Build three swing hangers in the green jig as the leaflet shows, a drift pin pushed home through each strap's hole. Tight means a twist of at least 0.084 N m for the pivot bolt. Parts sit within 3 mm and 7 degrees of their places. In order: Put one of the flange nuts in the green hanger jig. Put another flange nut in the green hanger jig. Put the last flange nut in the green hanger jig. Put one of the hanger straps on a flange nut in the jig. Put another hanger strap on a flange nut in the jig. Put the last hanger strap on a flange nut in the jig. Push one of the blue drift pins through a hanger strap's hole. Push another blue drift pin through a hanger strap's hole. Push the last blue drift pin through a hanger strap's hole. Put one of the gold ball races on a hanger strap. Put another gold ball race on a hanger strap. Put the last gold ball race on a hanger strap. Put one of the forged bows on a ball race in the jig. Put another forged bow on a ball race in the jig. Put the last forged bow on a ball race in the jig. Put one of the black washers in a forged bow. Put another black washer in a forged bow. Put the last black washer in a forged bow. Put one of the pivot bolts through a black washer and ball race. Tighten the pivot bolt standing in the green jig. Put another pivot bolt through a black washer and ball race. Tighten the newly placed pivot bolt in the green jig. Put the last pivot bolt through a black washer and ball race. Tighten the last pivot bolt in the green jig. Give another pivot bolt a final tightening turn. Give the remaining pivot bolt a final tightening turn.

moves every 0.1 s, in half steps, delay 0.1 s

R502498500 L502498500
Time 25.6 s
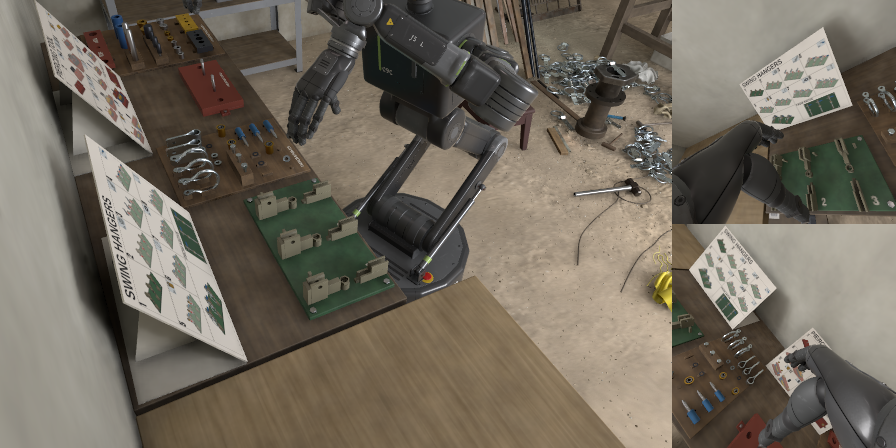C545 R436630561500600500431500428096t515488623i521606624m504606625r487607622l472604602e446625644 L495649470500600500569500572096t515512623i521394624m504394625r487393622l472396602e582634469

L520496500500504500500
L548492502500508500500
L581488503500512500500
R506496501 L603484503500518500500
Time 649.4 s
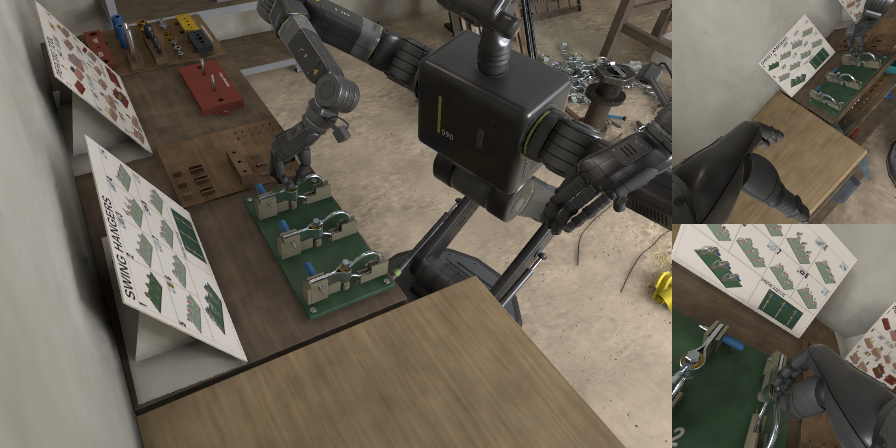C545 R482696480501600499401501483004t514537624i524554625m506558625r490542556l478541551e475626554 L597637398500600500598500521096t515512623i521394624m504394625r487393622l472396602e666651399

R500498502502612500500e522482404
R500498502502612500500e523488416
R500498502502612500500e530480427
R500498500500602500500e527484441
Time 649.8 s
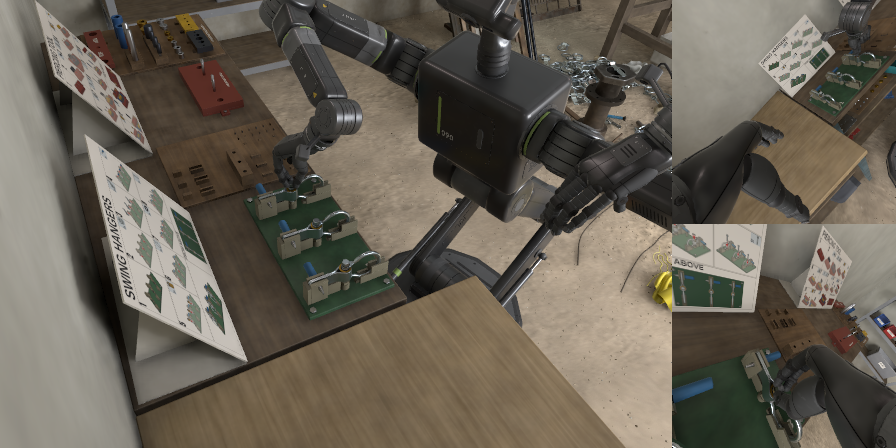C545 R482696480500600500418500557004t515537624i524555625m505557624r490543556l478541551e480622535 L597637397500600500598500521096t515512623i521394624m504394625r487393622l472396602e665651399

R500498500500584500500e524484458
R500500504500572500500e545460460
R500498502500554500500e555448461
R500498502500528500500t503512496m500496499
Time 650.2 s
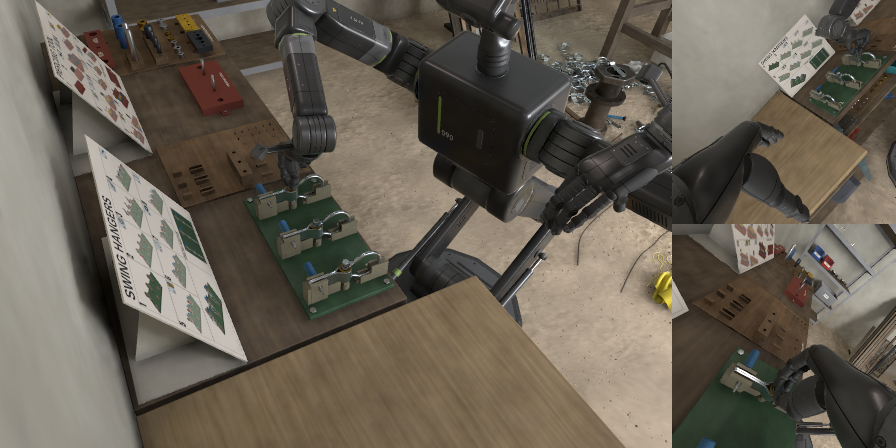C545 R482696479500600501468499595003t516537624i524555625m505556624r490543556l478541551e486616525 L597637398500600500598500521096t515512623i521394624m504394625r487393622l472396602e666651399

R500498502
hold
hold
hold
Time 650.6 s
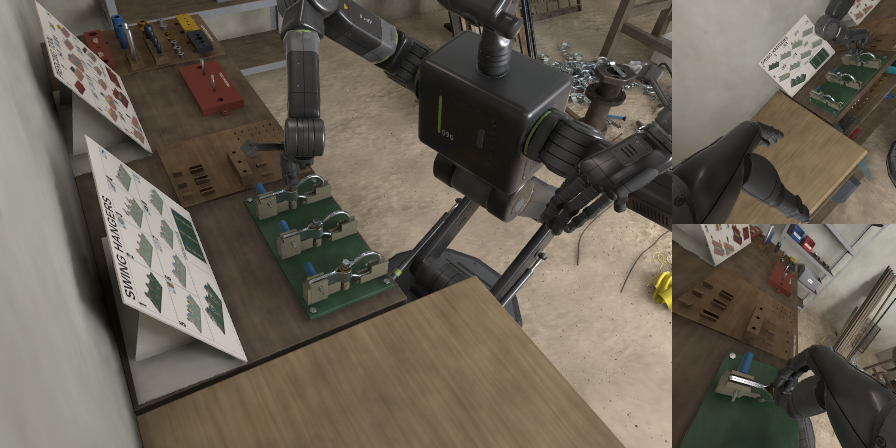C545 R482696479500600501480499598003t516537624i524555625m505556624r490543556l478541551e490612522 L597637398500600500598500521096t515512623i521394624m504394625r487393622l472396602e666651399

R500498502
hold
Rt501507498i499495499m500497499
Rt500501500i500499500m500499500
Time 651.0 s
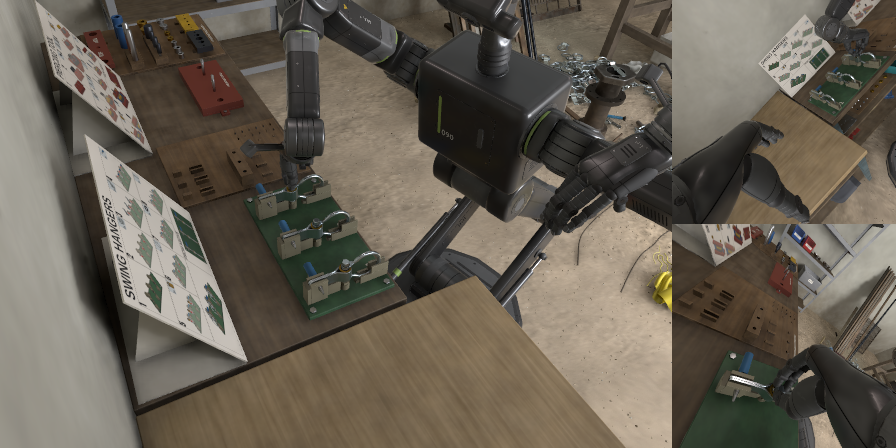C545 R482696479500600501480499598004t516537624i524555625m505556625r490543556l478541551e490613522 L597637398500600500598500521096t515512623i521394624m504394625r487393622l472396602e666651399

Rt500499500i500501500m500501500
R500498502t500499500m500502500
Rt500498500i499502500m500503500
Rt500498500i500503500m500503500
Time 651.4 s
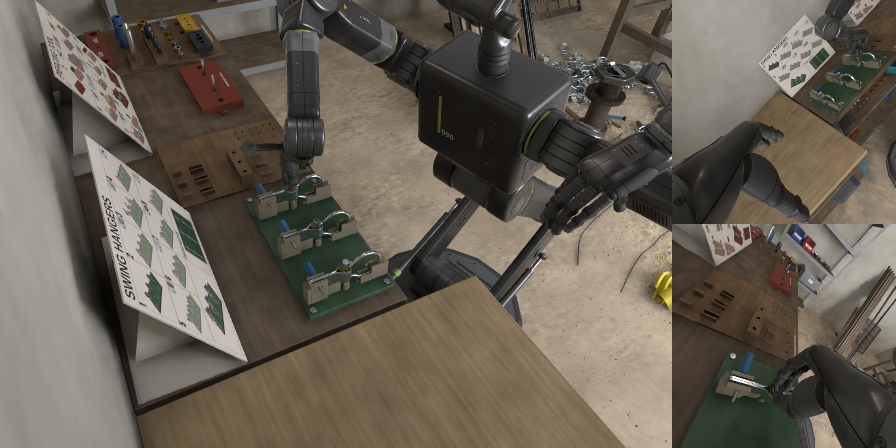C545 R482695479500600501480499598007t516535624i524557626m505558625r490543556l478541551e490613522 L597637398500600500598500521096t515512623i521394624m504394625r487393622l472396602e666651399

Rt500496500i500504499m500505500
Ri500504499
Rt500498500i500505500m500502500r500499502l500499501
Rt500499500i500503500m501500500r500498504l500499503
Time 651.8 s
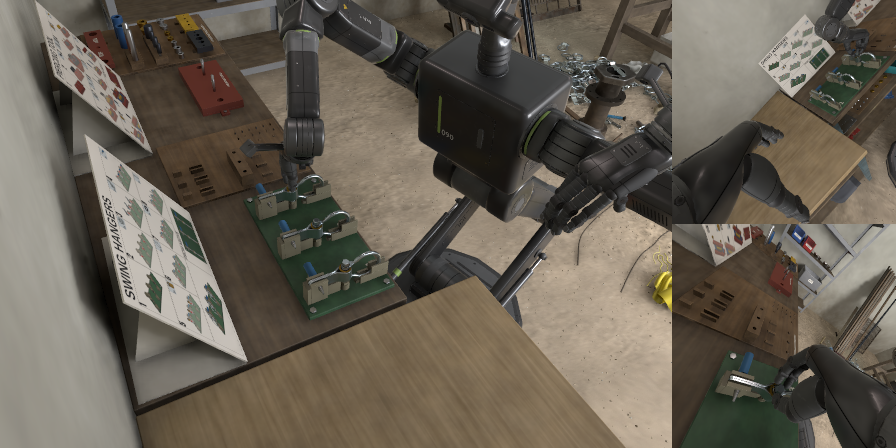C545 R482696479500600501480499598014t515532624i524560625m505562625r490543556l478541551e490613522 L597637398500600500598500521096t515512623i521394624m504394625r487393622l472396602e666651399

Rr500498507l501498506
R500494502t500499500m501500500
R500492504498484500500
R500492504498444500500r500500502l500500502e510480517
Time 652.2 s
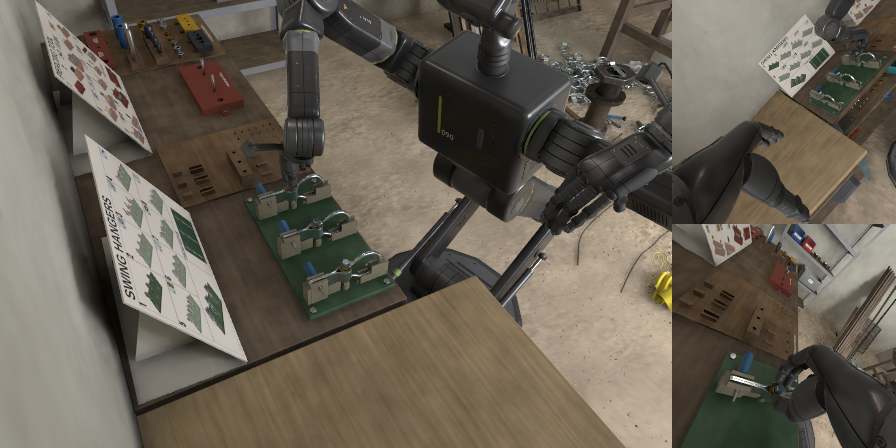C545 R482695479500600501480499598017t515531624i524563625m506563625r490541562l479539556e490612522 L597637398500600500598500521096t515512623i521394624m504394625r487393622l472396602e666651399

R502492504500408500500r500500502l500500502e511474531
R502492504500392500500e492486549
R502494504500390500500l500500502e468508569
R500496504500390500500r500499501e453526584
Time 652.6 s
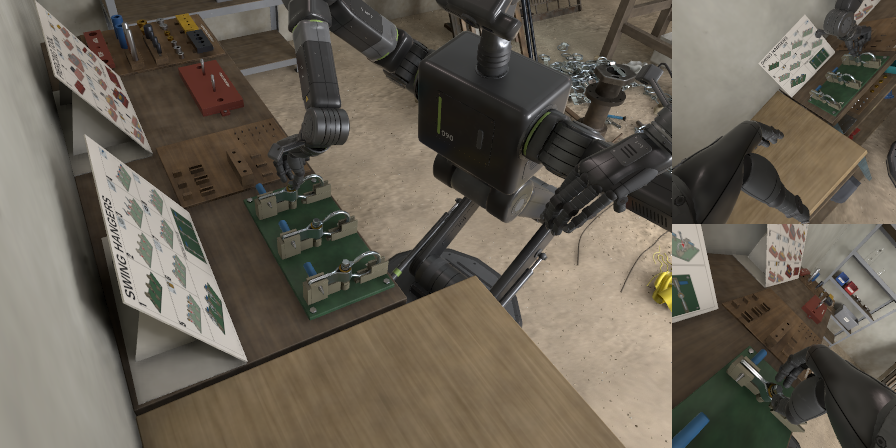C545 R482694479500600500432500573017t515531624i524563625m506563625r490541565l478539558e491609529 L598637398500600500598500521096t515512623i521394624m504394625r487393622l472396602e665651399

R500498504500390500500
R500498504500388500500e453546606
R500496504498390500500l501500500
R501498506498388498500
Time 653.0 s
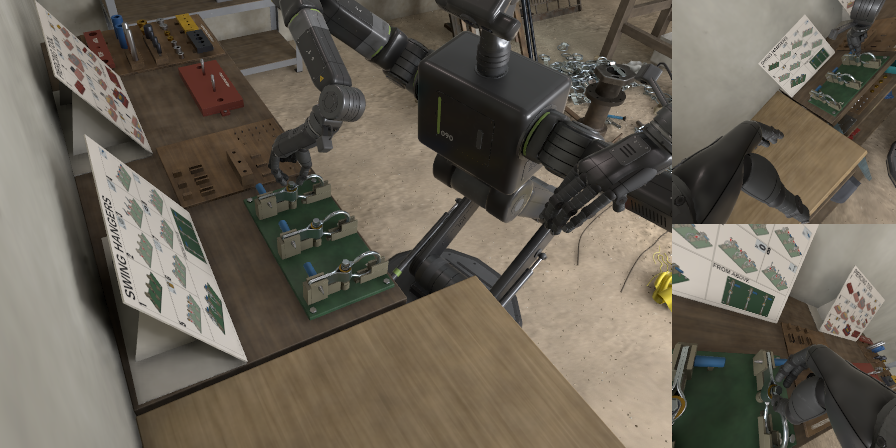C545 R482694480500600501400500504017t515531624i524563625m506563625r490540566l478539560e482615547 L597637398500600500598500521096t515512623i521394624m504394625r487393622l472396602e665651399

R498498504500390500500e484554618
R498500504500394500500
R498500504498400500500
R498500504498406498500
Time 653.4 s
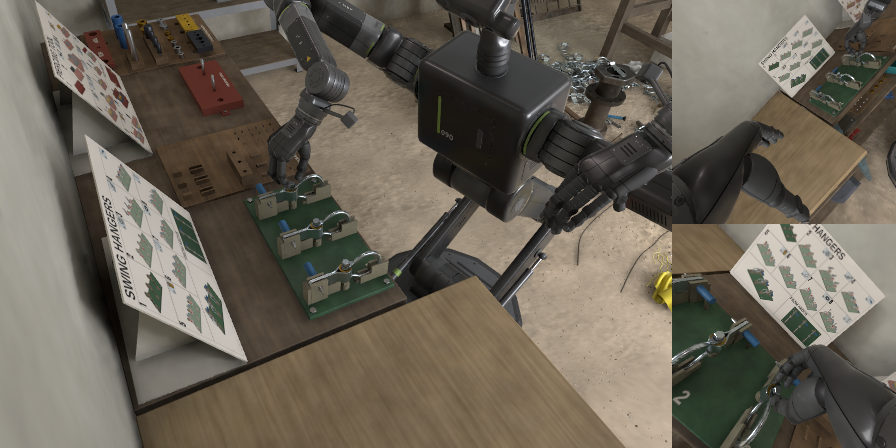C545 R482693480500600501425501433017t515531624i524563625m506563625r490540566l479539560e477627570 L597637398500600500598500521096t515512623i521394624m504394625r487393622l472396602e666651399

R496498502498414498500
R496498500500418498500
R496498500500418498500e487558511
R498500500500418498500e480566498
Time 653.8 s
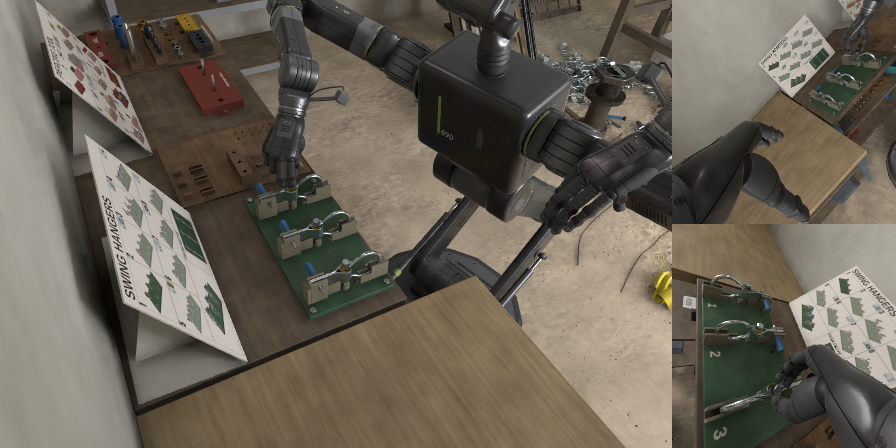C545 R482694480500600501479501402017t515531624i524563625m506563625r490540566l479539560e477637582 L597637398500600500598500521096t515512623i521394624m504394625r487393622l472396602e666651399

R496502502500412498500e476570482 Le500498500
R498500502498404500500
R498500502498396500500
R500498500500392500500
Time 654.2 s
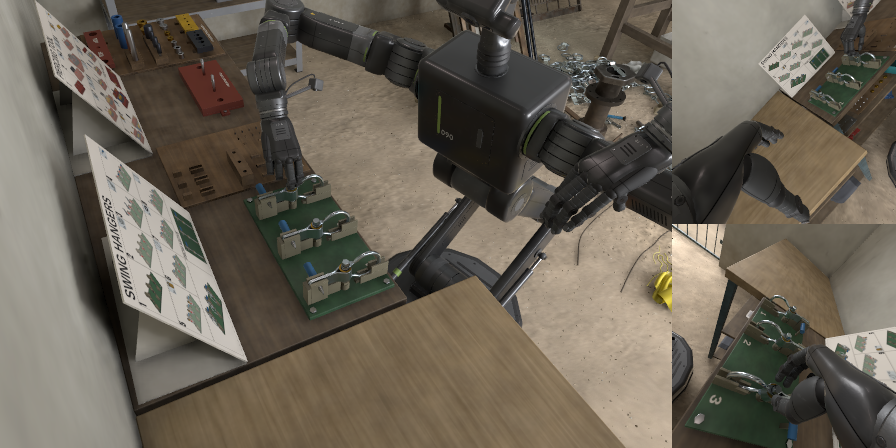C545 R481694480500600501539501408017t515531624i524563625m506563625r490540566l479539560e472649578 L597637398500600500598500521096t515512623i521394624m504394625r487393622l472396602e666651399

R500498498500388500500
R500498498500388500500
R500498500500386500500e489498397
R502500500502388500500e497488396
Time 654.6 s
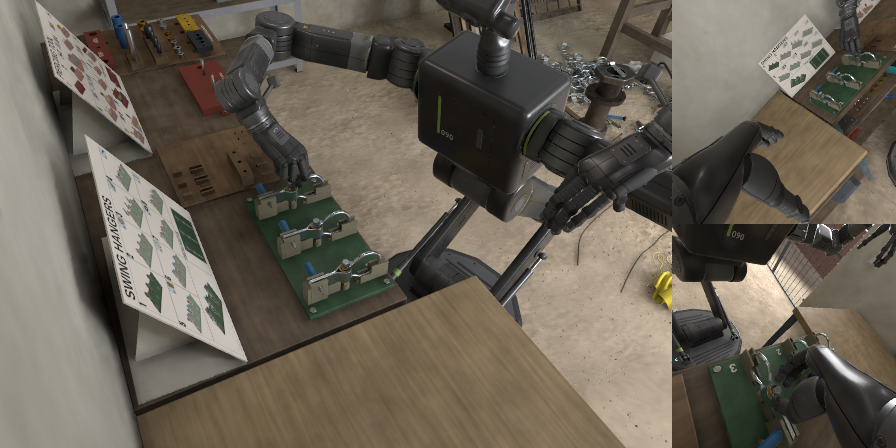C545 R481694480500600500592500461017t515531624i524563625m506563625r490540566l479539560e468653561 L597637398500600500598500521096t515512623i521394624m504394625r487393622l472396602e666651399

R502502500502388502500
R500504500500388502500e508486405
R500502500500388502500e517458416
R500500500500388502500e528426425
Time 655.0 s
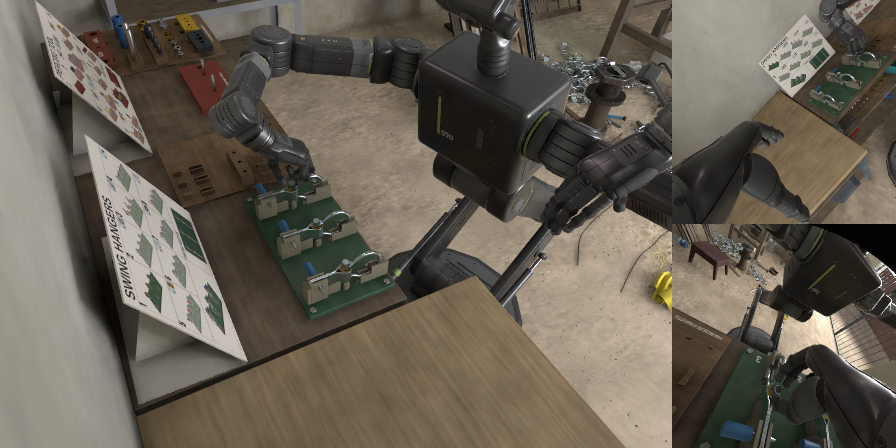C545 R481694479501600499593499538017t515531624i524563625m506563625r490540566l479539560e468651542 L597637398500600500598500521096t515512623i521394624m504394625r487393622l472396602e666651399

R500500502502412504500t500504500i500496500m500496500e529426443
R500502504502454502500e520452474
Ri500496500
Rt500503500i500496500m500496500e505486494
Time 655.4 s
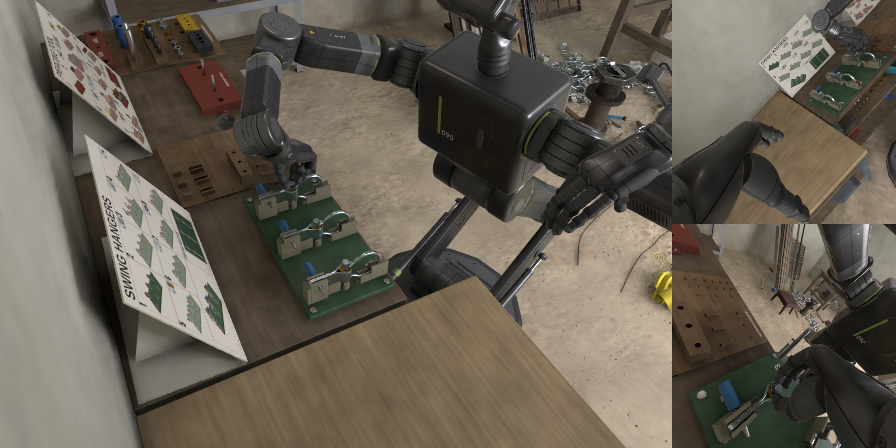C545 R482695479501600500556499583012t515533624i524561625m506560625r490540566l479539560e473639531 L598637397500600500598500521096t515512623i521394624m504394625r487393622l472396602e666651399

R498500502500502502500t499503500i500496500m500496500
R500498502500506502500t499501500i500495500m500501500
R500500504500528500500t500503499i499499499m500499499
R498500504498564500500t501508497i499498498m500497498r500501498l500500498e492498529
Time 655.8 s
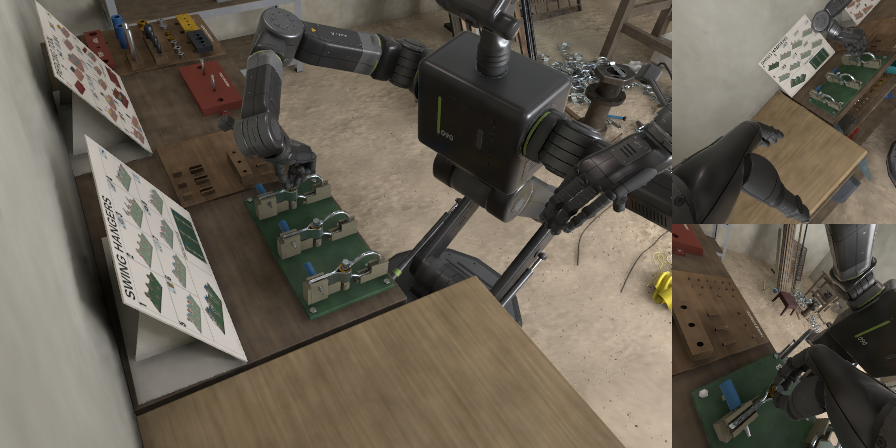C545 R481695479500600501556499583008t515534625i524557626m506558625r490540566l479539560e474637531 L597637398500600500598500521096t515512623i521394624m504394625r487393622l472396602e666651399

R498500504498592500500t502510497i499498499m500495498r500500497
R498498504500606500500i499497499l501500497
R501498506500610500500t502509497i499495499m499494498r500500497
R501498506500612500500t502510497i498494498r500500497l501501497
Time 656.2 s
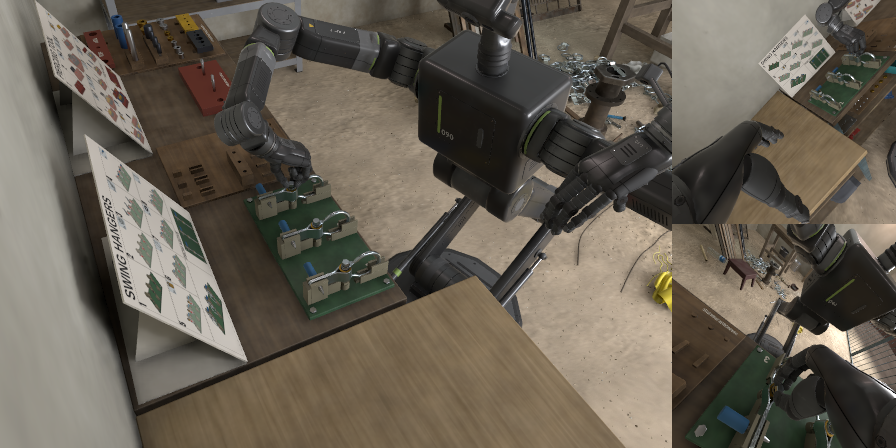C545 R481696479500600500592500540006t515537623i524557625m507558625r490540563l479539558e471638540 L597637398500600500598500521096t515512623i521394624m504394625r487393622l472396602e666651399

R501498506498612500500m499494498
R500498504498612500500t502511497i498494498m500494498r500500497l500500498e507500606
R500498504498612500500i499493498l500500498
R502498504498612500500t502512496r500501497l500500498
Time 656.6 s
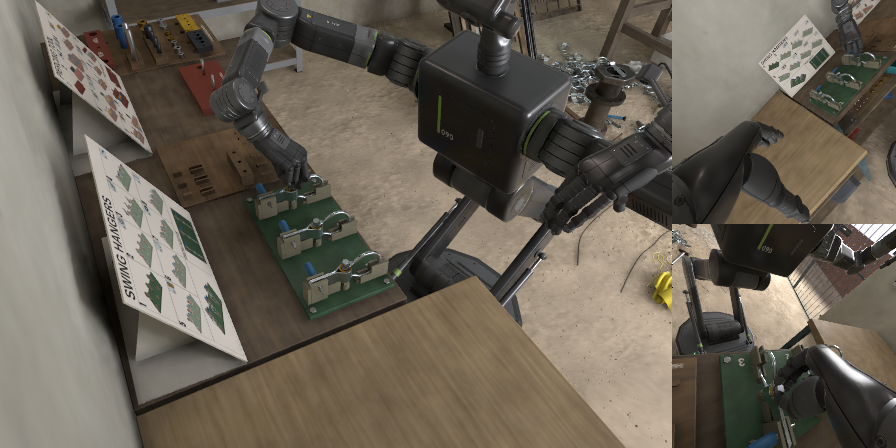C545 R481696480500600501593501463005t515537624i523557625m506557625r490540560l479540555e471639560 L597637398500600500598500521096t515512623i521394624m504394625r487393622l472396602e666651399

R502498504498608500500
R502498504498600500500m500493497r500501498l500501498
R502498502498592500500
R504498502500582500500
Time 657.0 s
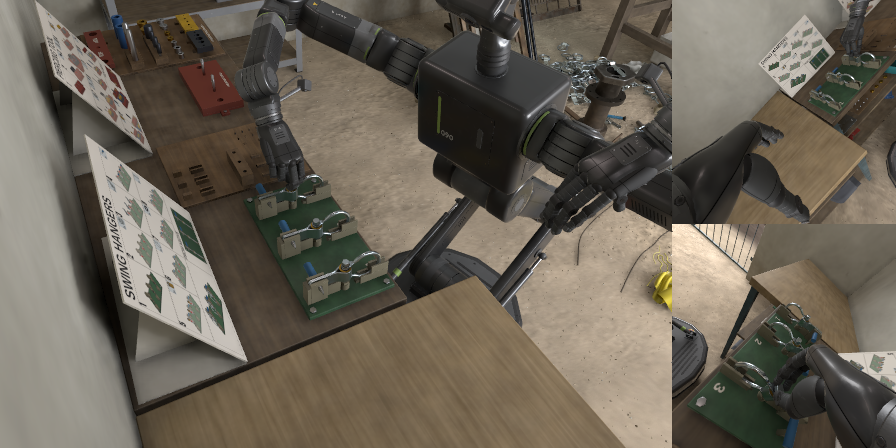C545 R481696480500600501543501410004t515538624i524557625m506557625r490541558l479540552e475638577 L597637398500600500598500521096t515512623i521394624m504394625r487393622l472396602e666651399

R504498502500574500500r500501499l500501499e518470517
R504498502500572500500e507490507
R502500502500576500500e496508496
R500500502500580500500r499502499e487518485
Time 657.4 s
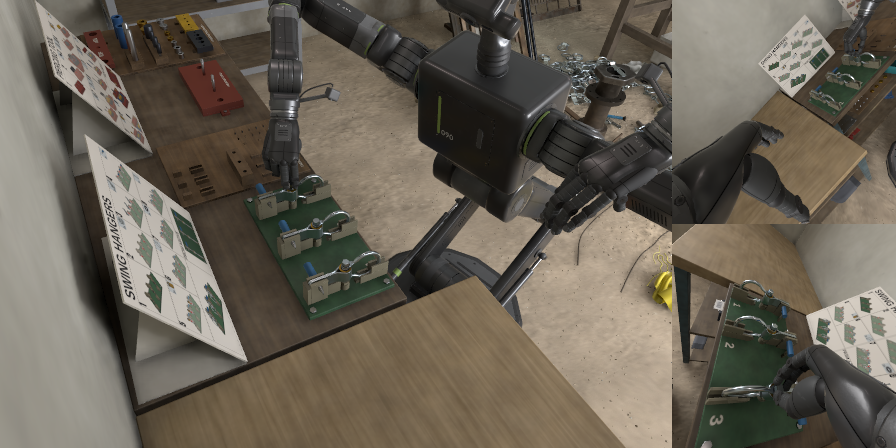C545 R482695480500600500490500401004t515538624i524557625m506557625r490542556l478541551e478633581 L597637398500600500598500521096t515512623i521394624m504394625r487393622l472396602e666651399

R500500500500582502500e481514466
R502500500502592502500
R502498500502602500500
R502498500500610500500
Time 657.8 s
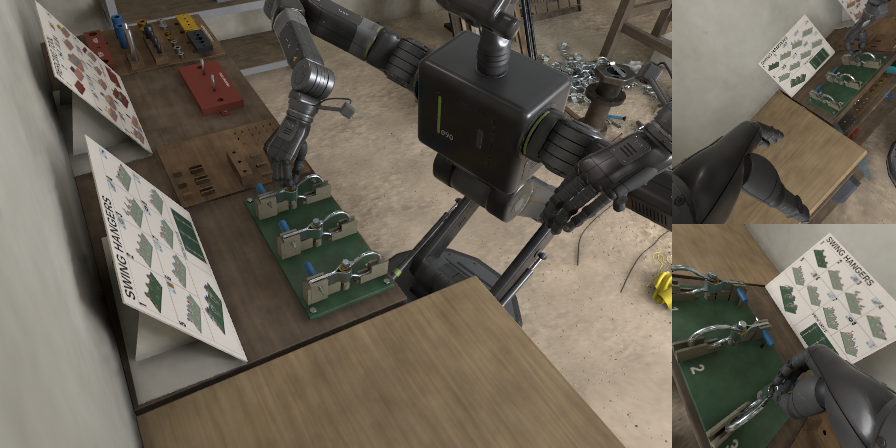C545 R482696480500600500437500423004t515538624i524557625m506557625r490543556l478542551e475635575 L597637398500600500598500521096t515512623i521394624m504394625r487393622l472396602e666651399

R502500498500612500500
R502500498502614502500e509458371
R500500500504612500500e521458378
R500498500502612500500
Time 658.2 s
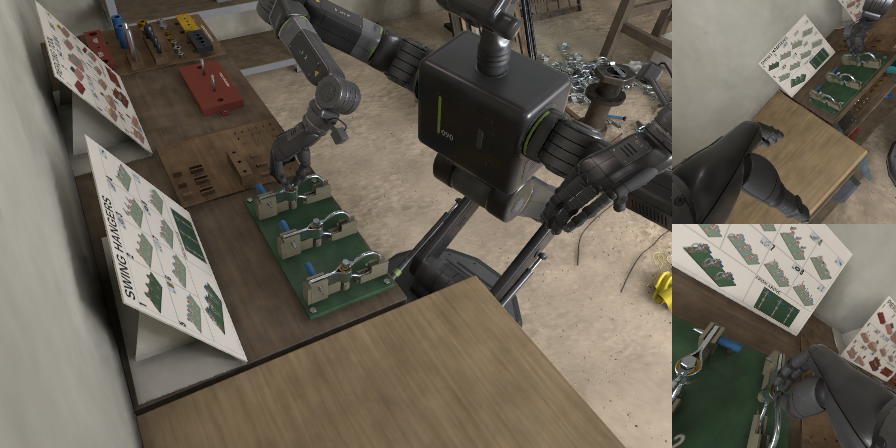C545 R482696480500600499401500489004t514537624i524556625m506557625r490543556l478542551e475626553 L597637398500600500598500521096t515512623i521394624m504394625r487393622l472396602e666651399

R500498502502612500500e522486406
R500500502502612500500t506512496m499491495e529480417
R500500502502610498500e530480431
R502498502502596498500e529480445
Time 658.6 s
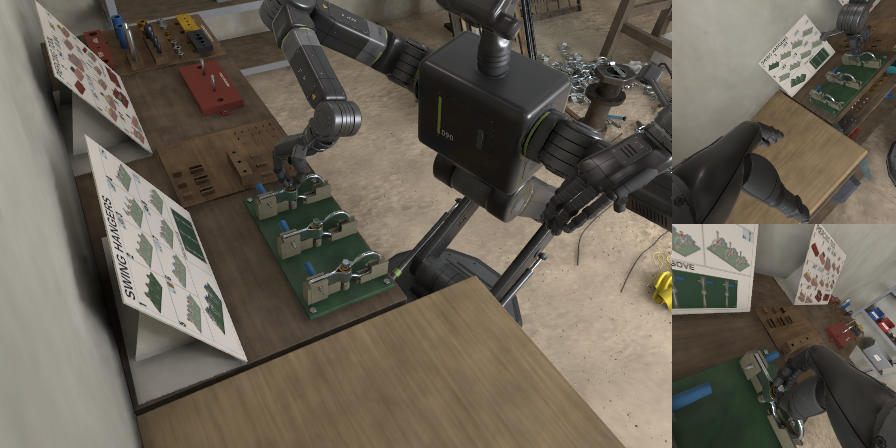C545 R482696479500600499421500562004t512537624i524555625m506558626r490543556l478542551e480621534 L597637398500600500598500521096t515512623i521394624m504394625r487393622l472396602e665651399

R502498502502580498500e525484460
R502500502502568498500t509512496i498496498m500490495e547458460
R502498502500550500500e549456464
Rt511511497m500490496
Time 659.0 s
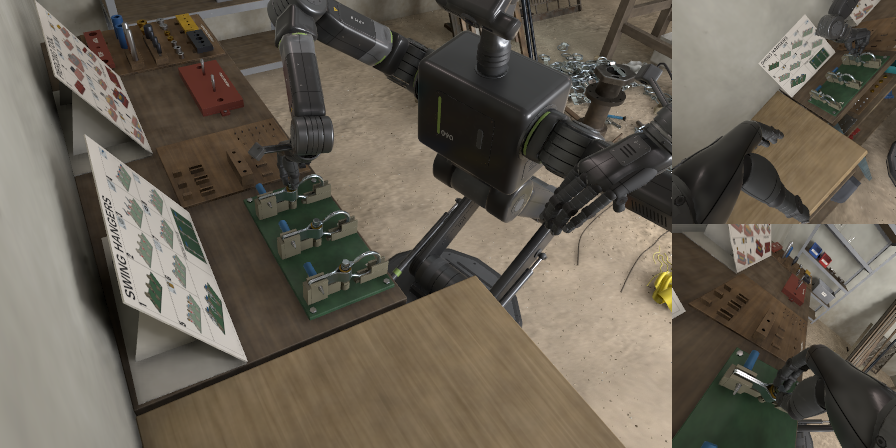C545 R481696479500600501470499595004t511538623i524555625m506558625r490543556l478542551e487616524 L597637398500600500598500521096t515512623i521394624m504394625r487393622l472396602e665651399

Ri498492497m499493497
Rt509512496i498491497
Rm499493497
Rt506508498i499494498m500495498
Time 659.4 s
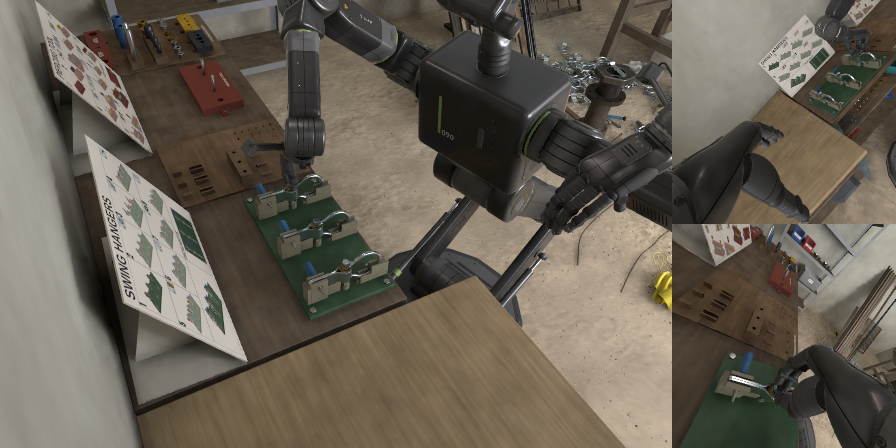C545 R482696479500600501480499598005t513537624i524557625m506557625r490543556l478542551e491612522 L597637398500600500598500521096t515512623i521394624m504394625r487393622l472396602e666651399

Rt501502500i500499500m500499500
Rt500499500i500501500m500501500
Rt500499500i500502500m500502500
Rt501498500i500502500m500503500
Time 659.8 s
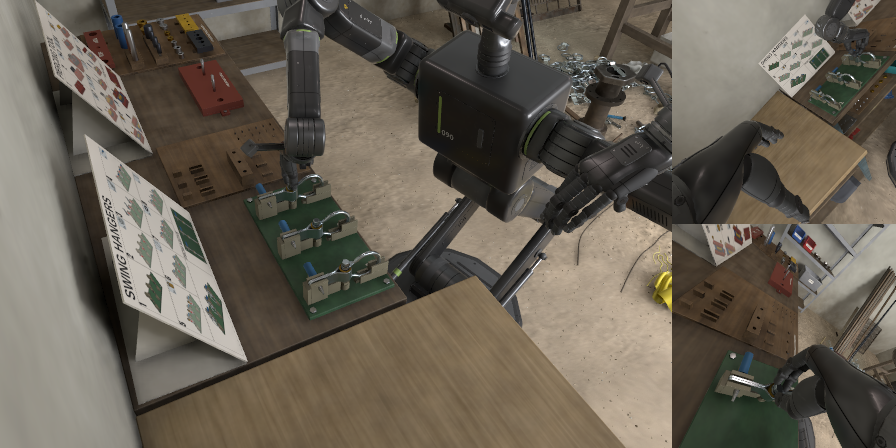C545 R482696479500600501480499598007t512536624i524558626m506557625r490543556l478542551e491612522 L597637398500600500598500521096t515512623i521394624m504394625r487393622l472396602e666651399

Rt501497500i500503500m500503500
Rt501495500i499505500m500505500r500499502l500499501
Rt502495500m500505500r501496504l501497503
Rr500499505l501498505
